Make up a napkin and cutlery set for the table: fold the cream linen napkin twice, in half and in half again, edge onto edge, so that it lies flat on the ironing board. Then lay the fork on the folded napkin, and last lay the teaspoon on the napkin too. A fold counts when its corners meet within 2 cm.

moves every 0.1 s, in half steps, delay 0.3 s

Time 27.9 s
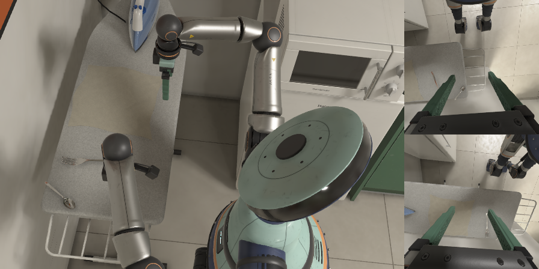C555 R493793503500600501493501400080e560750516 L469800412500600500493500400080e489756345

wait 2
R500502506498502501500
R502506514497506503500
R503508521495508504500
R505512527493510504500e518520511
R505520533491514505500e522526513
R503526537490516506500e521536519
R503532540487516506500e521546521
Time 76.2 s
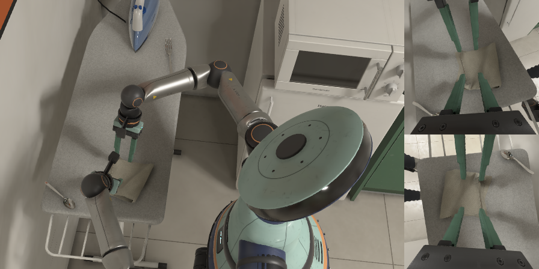C555 R461846471486595472405495531035e531797520 L457845451511582556595508469030e482797353

R497528500 L497532500
R498518501 L498520501
hold
hold
hold
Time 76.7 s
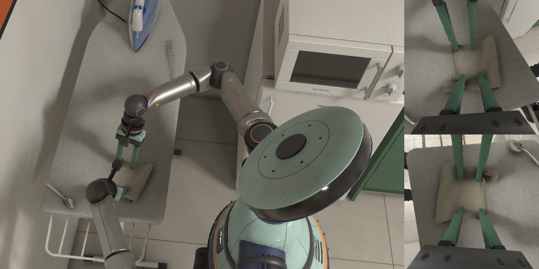C555 R461855471485595472405494531035e533799521 L459855451512583555595506469030e482802353

hold
R500504500 L500504500
R500508500 L500508500
R498510501 L500510500
R498510501 L498510501
R500508500
R500508500500500500505 L498508501499498498505
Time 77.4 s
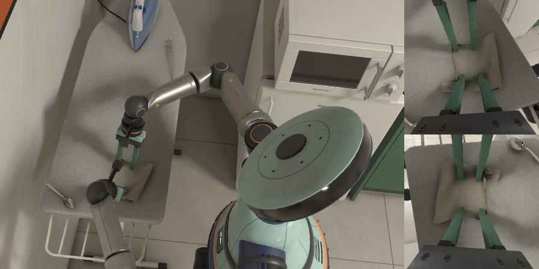C555 R461856471485595472405494531035e533799521 L459855451512583555595506469030e482803353

R498506501 L496508501
R500506503500500497507 L494506502498500501510
L496506501
R501506502502500499505 L496506501499500498506
L494506502
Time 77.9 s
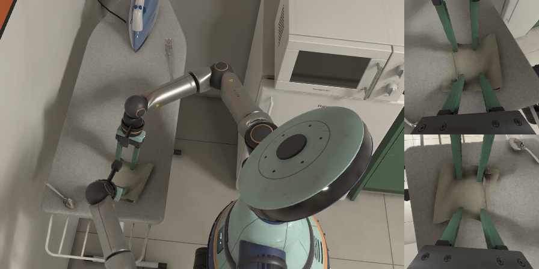C555 R461856471485595472405494531040e533799521 L459856451512583555595506470035e483803354

R501506502499500498505 L494506502499500498506
L494506502
R501506502502500499506 L494506502499500498506
R501506502502500499500 L491504502
R501506502500500497505 L494506502498500501506
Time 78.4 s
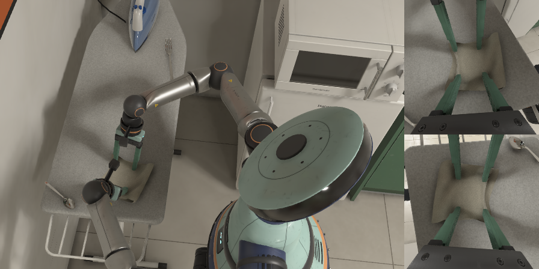C555 R461856471486595472405495531054e532799521 L457855451513583555595505470052e483803356

R501506502 L491506502498500501500
R501506502502500499505 L494506502500500500506
R500506503 L491506502500500500500
R501506502500498497500 L493506501
R501508502499498496500 L496506501499500498500
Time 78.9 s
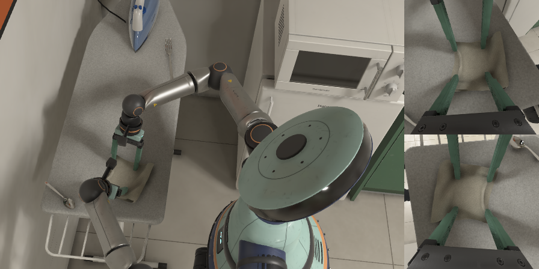C555 R460856471487595472405496532065e532799521 L455855452514583554595504469064e484802358

R501508502499500496500 L496506501497500497500
R501506502
L497506500
hold
hold
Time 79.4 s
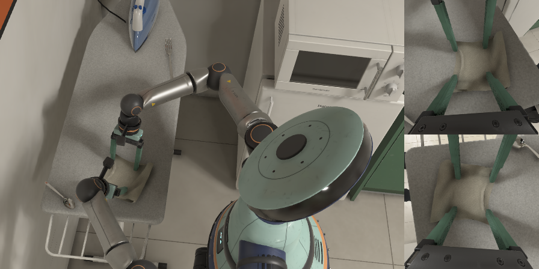C555 R460856471489595471405498531070e531800520 L454856452516583554595501469070e484802361

R501504502501498502500 L497504500500500503500
R501502502504498507500 L497502500501500507500
R500502500504498507500 L496502501502500509500
R500506500 L492504499
R497506500 L489506499
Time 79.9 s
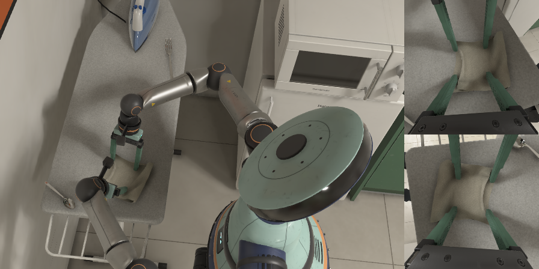C555 R460856471488595471405498531070e531800520 L454856452516583554595502469070e484802361

R497506500 L487506500
R496506501501500502500 L489506499
R494506500 L489506499
L489506499
hold
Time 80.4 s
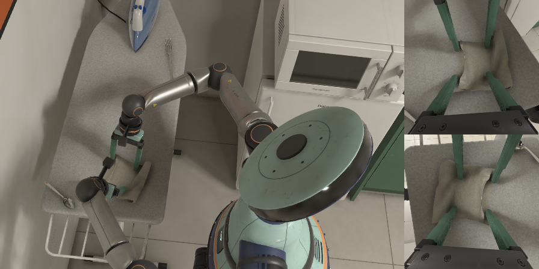C555 R460856471486595472405495531070e532800520 L453855453514583555595505469070e484802360

hold
hold
R498494501 L496494498
R498482501 L494480500
R497468500 L496466501
R494458500 L497456503
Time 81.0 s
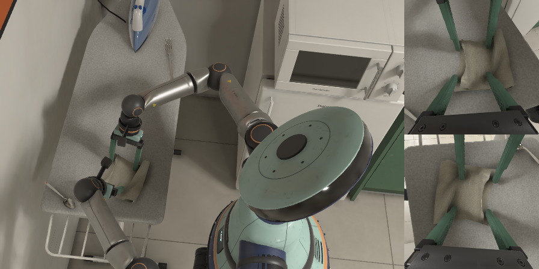C555 R459856471486595472405495531070e531800520 L452855453514583554595505469070e485802362

R493454501 L496454501
R493456501 L494456502
R497474503 L497474503
R498490501
R500500500
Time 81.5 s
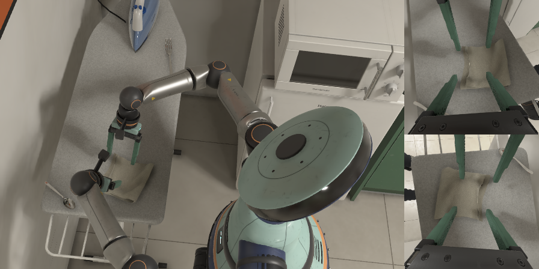C555 R458846471485595472405494531070e530797520 L450845453513583554595505469070e484797362

hold
hold
hold
R487506498498500501500 L510506502501500502489
R475510495494500502500 L521512509501500502476
R467514492490500503500 L526516512
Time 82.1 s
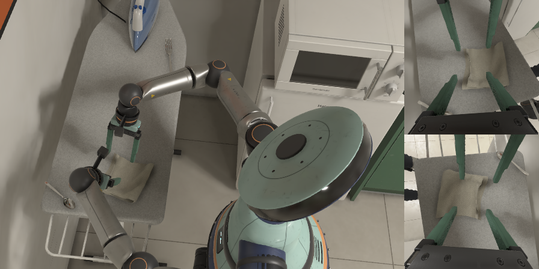C555 R458844472485595472405494531070e530796520 L450843453513583554595505469070e484795362

R465516493490498506500 L529516512498498501478
R468520493491498505500 L526518509
R474524494493500504500 L521522509501500502500
R480528496 L512534508
R489530496 L507544508
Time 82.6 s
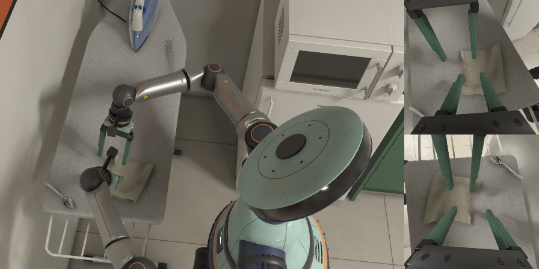C555 R451847470483592466405493530070e527799518 L456846455511583554595507470036e483797360

R494526500 L504536505
R494520502 L500526503500500500505
R491512502 L496512501
R489504502 L497508500499500498508
R487500503 L496508501
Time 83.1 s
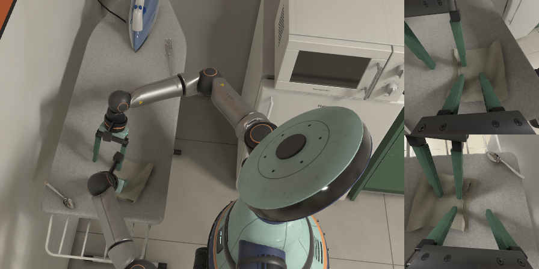C555 R447854469482591464405493530070e524802516 L459855457511583555595507470036e484802360

R485498505 L496508501497500497507
R485500505 L494508502
R484500506 L494508502499502498505
R485500505 L494508502
R490502503 L496508501497500500500
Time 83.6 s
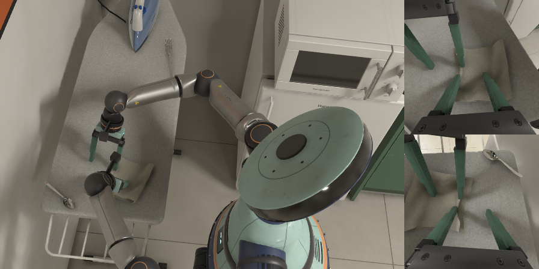C555 R444855470481591464405493530070e522803515 L457855458512583555595506470054e485802362

R494504502 L496508501497500497500
R496506501 L496510501497500497500
L497510500497500497500
R498504501 L497508500
hold
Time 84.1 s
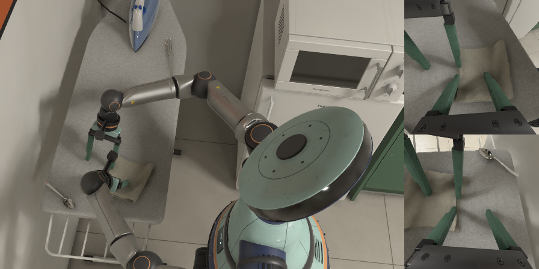C555 R441855471481591464405493530070e520803513 L456856458515583554595502469059e486802366

R498502501 L497506500
R500490503 L497496500
R504476505 L496482498
R515462511 L496464493
R525456520 L497456484
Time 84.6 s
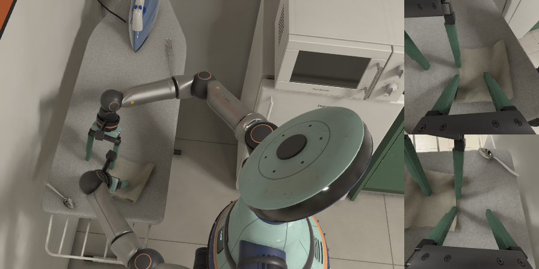C555 R441855471482591464405493530070e520803513 L456856458516583553595501469058e487802367

R531458526 L496456480
R528466523 L496460483
R516480513 L497476490
R505494503
hold
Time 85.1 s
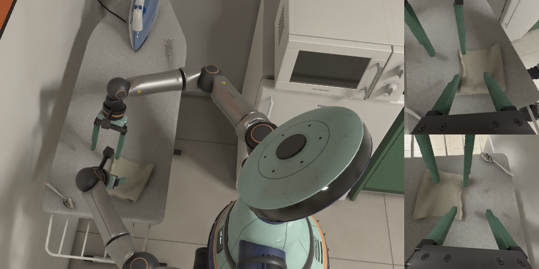C555 R446845476481591464405493531070e525799517 L455846455516583553595501469058e485798363

hold
R511500525506498500500 L505498490
R521500555510494499494 L510494478501500502497
R532498583514492498500 L515488466
R541498599517492498495 L522486458
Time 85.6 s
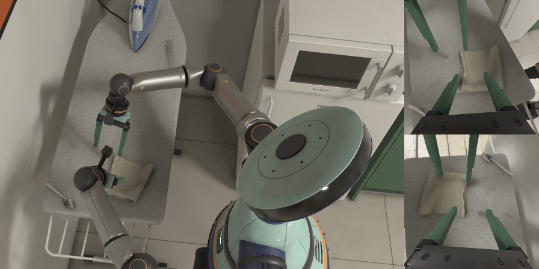C555 R448844477482591464405493530070e527798518 L455844454516583553595501469058e484796362

R543498608520490499500 L526484451
R543500608520490499496 L528482447499500498494
R542500607519490497500 L528482444
R543500608519490497496 L530482445500500500496
R543498608519490497500 L530480445
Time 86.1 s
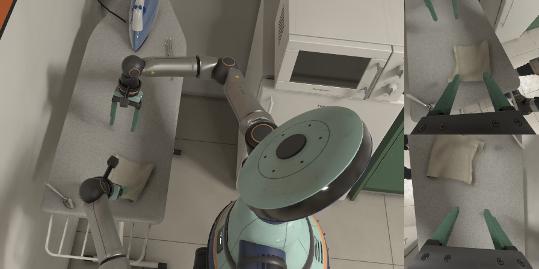C555 R458843502485596477403490521056e536796523 L460840443515583553595502470051e480796347

R544498610520490496496 L528480444
R543498608520488496500 L528482444
R543498608520488496496 L528482444499500498494
R542498607519490497500 L530482445
R542500607517490496496 L530482445
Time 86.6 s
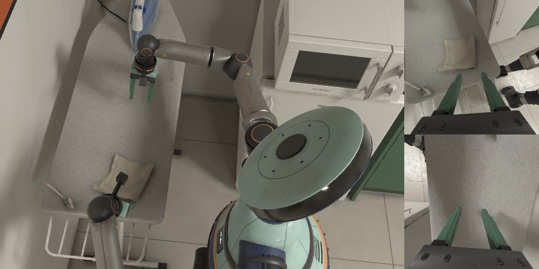C555 R471843532490599492401491510048e546793526 L468835427515583554595502470045e480793329

R544500610519490494500 L528482444
R542498607520490493494 L527482445500502500492
R540500605523488493500 L526482451
R537504598523486493500 L525484455
R531510582517490496500 L520486462
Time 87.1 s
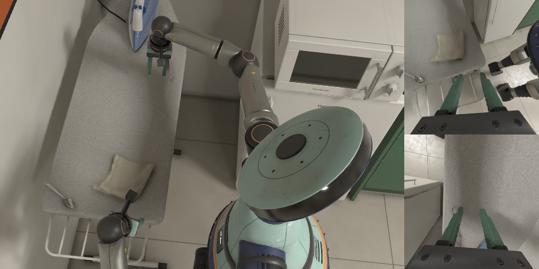C555 R482842558494600506400494500040e551792527 L475831413515583553595502470039e484792313

R521518558509496498500 L515486471
R514530538 L511486480
R507536520 L507486486
R502524509 L502490493
hold
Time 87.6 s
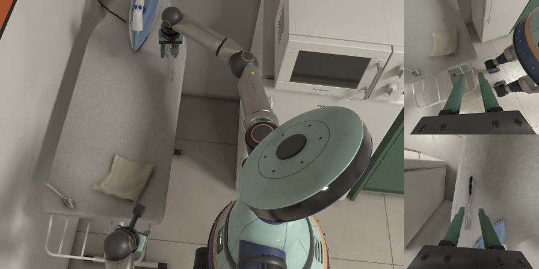C555 R492845582498598521400500490034e550792527 L481826401515583553595502469031e489790302

L500500500
hold
R500502500
R500518500
R498534501500498500500
R498536501
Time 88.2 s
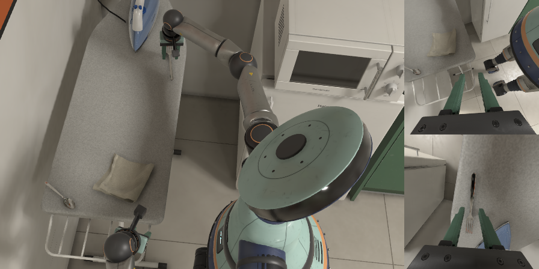C555 R493849584498598521400500490034e550793526 L481824400516583553595502469031e490790300

R500528500
R500518500
R500512500
hold
hold
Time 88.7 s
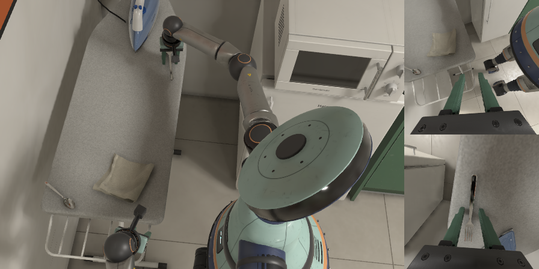C555 R493856584498598521401500489034e550795526 L481824400516583553595502469031e490790300

R500506500499500498466
hold
hold
hold
R493506498
